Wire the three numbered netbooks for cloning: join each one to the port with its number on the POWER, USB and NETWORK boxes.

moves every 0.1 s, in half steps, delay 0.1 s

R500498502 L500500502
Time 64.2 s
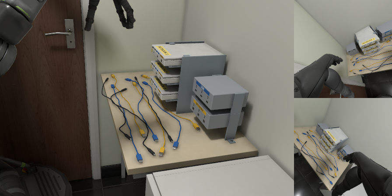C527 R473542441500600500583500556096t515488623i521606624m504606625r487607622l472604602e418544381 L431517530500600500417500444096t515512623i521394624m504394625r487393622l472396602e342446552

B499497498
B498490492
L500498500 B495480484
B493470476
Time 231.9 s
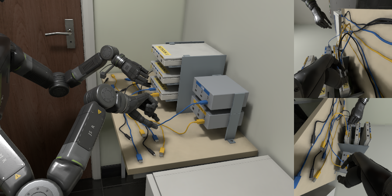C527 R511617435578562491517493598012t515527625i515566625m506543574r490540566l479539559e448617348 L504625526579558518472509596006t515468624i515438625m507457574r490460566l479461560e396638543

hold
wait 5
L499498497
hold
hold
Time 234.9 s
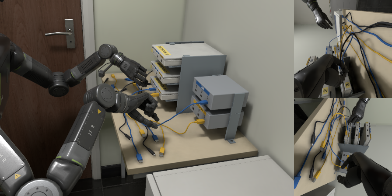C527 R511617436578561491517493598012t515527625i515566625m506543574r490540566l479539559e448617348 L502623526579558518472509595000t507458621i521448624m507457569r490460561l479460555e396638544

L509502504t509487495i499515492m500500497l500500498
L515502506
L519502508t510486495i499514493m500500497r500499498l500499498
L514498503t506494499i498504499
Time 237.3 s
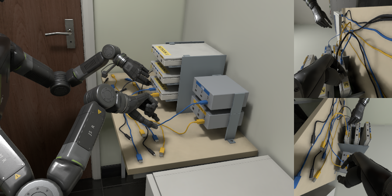C527 R511617436578562491517493598012t515527625i515566625m506543574r490540566l479539559e448617348 L506624527579559517472509596000t508452620i519457621m506455562r490457556l478458551e399636543

Lt506514504i497483504m500501508r500502508l501502507
Lt506515504i496481504m500501511r500502505l500502505
Li496479505m500500512l500501503
Li496483503m500500509r500500502l500500502
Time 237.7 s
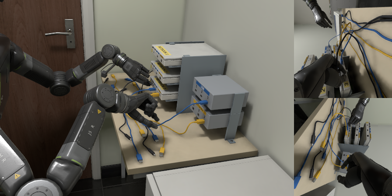C527 R511617436578562491517493598012t515527625i515566625m506543574r490540566l479539559e448617348 L506624527579559517472509596003t514466624i516440625m506457571r490459562l478461557e398636543

Li497490501m500499506r500500502
Li499495500m500499504
Li499499499m500500501r500500502l500500502
Li500504499m500500498
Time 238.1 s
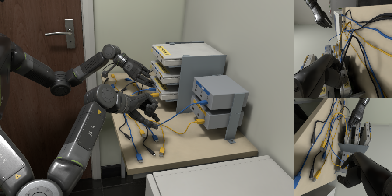C527 R511617435578562491517493598012t515527625i515566625m506543574r490540566l479539559e448617348 L506624527579558518472509596010t515468624i514431626m506456578r490459565l479461559e399636543

Li501506499
Li501506500
Lm500500499
hold
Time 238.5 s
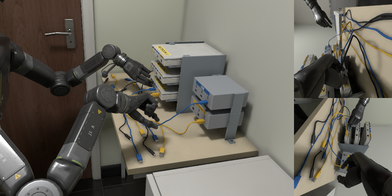C527 R511617435578562491517493598012t515527625i515566625m506543574r490540566l479539559e448617348 L506624527579559518472509596007t515468624i515437626m507456575r490459566l478461560e399636543

hold
hold
L496498500
L492498499
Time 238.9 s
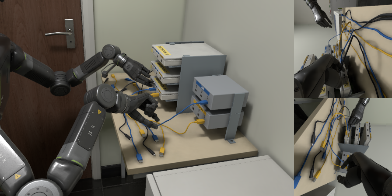C527 R511617435578562491517493598012t515527625i515566625m506543574r490540566l479539559e448617348 L506624527579559518472509596007t515468624i516438626m507456575r490459566l478461560e398636543

L488498497
L486498497
L488496497
L493496497
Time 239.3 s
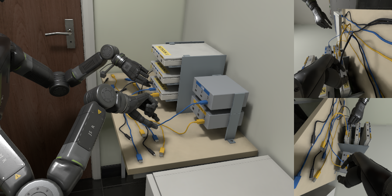C527 R511617435578562491517493598012t515527625i515566625m506543574r490540566l479539559e448617348 L504624527579558518472509596006t515468624i516438626m507456575r490459566l478461560e397637544

L496498498
hold
hold
hold
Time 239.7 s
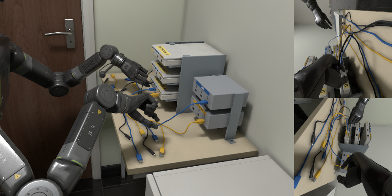C527 R511617435578562491517493598012t515527625i515566625m506543574r490540566l479539559e448617348 L504624526579559518472509596006t515468624i516438626m507456575r490459566l478461560e397637544

hold
L492498499
L481498499
L466500499498492499500
L452500502496484500500
